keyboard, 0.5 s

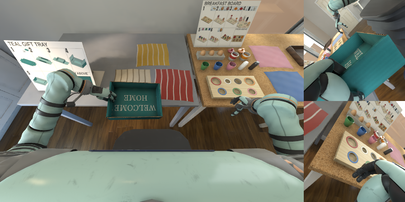R 420 490 198, -5 99 -11, 42 12 90, 66, tips 13 0 104, 18 78 105, 4 79 105. L -211 468 233, 11 99 2, -99 11 -8, 4, tips 11 -30 104, 18 -46 106, 3 -47 104. Base. Head 0 60. Camera 1404, 0 90 44, 100 0 0

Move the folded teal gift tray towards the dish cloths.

R> a1 f2 w7 L> f2 w7 x4 thumb 1 -1 -1 B 74 4 -0.5
